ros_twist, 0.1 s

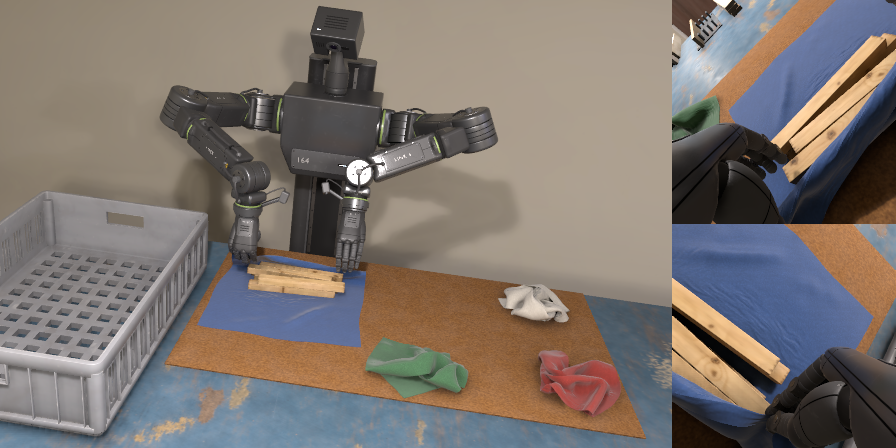R 526 -110 59, -53 1 -85, 85 0 -53, 0, tips 13 37 104, 18 43 106, 4 41 106, -10 38 102, -23 40 91. L 472 97 64, -17 0 -99, -99 0 17, 70, tips 13 2 105, 18 -81 105, 3 -81 105, -10 -81 102, -23 -82 89. Base. Camera 1916 172 807, -91 -6 -41, -12 99 10

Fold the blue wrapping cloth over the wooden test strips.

right_twist: {linear: {x: 0.000, y: 0.000, z: 0.000}, angular: {x: 0.00, y: 0.00, z: 0.00}}
right_gripper: {position: 0.000}
right_thumb: {thumb_x: 0.000, thumb_y: 0.000, thumb_z: 0.000}
right_index: {index_x: 0.000, index_y: 0.000, index_z: 0.000}
right_middle: {middle_x: 0.000, middle_y: 0.000, middle_z: 0.000}
right_ring: {ring_x: 0.000, ring_y: 0.000, ring_z: 0.000}
right_little: {little_x: 0.000, little_y: 0.000, little_z: 0.000}
left_twist: {linear: {x: -0.010, y: -0.005, z: 0.002}, angular: {x: 0.00, y: 0.00, z: 0.00}}
left_gripper: {position: 0.070}
left_thumb: {thumb_x: 0.000, thumb_y: 0.000, thumb_z: 0.000}
left_index: {index_x: 0.000, index_y: 0.000, index_z: 0.000}
left_middle: {middle_x: 0.000, middle_y: 0.000, middle_z: 0.000}
left_ring: {ring_x: 0.000, ring_y: 0.000, ring_z: 0.000}
left_little: {little_x: 0.000, little_y: 0.000, little_z: 0.000}
cmd_vel: {linear: {x: 0.000, y: 0.000}, angular: {z: 0.00}}
